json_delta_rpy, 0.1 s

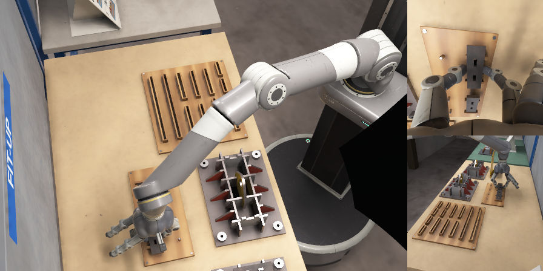R 791 -197 26, 4 -3 -100, 83 -55 5, 32, tips 0 -29 176, 30 124 157, 0 26 179, -30 125 157. Base. Camera 1134 242 1477, -41 -33 -85, -66 75 3

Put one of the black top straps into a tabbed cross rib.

{"arm": {"grip": 0.10, "thumb": {"thumb_x": 0.0, "thumb_y": 9.1, "thumb_z": -5.0}, "index": {"index_x": 0.0, "index_y": -4.0, "index_z": 3.0}, "middle": {"middle_x": 0.0, "middle_y": -13.3, "middle_z": -7.9}, "ring": {"ring_x": 0.0, "ring_y": -1.1, "ring_z": 1.1}}}
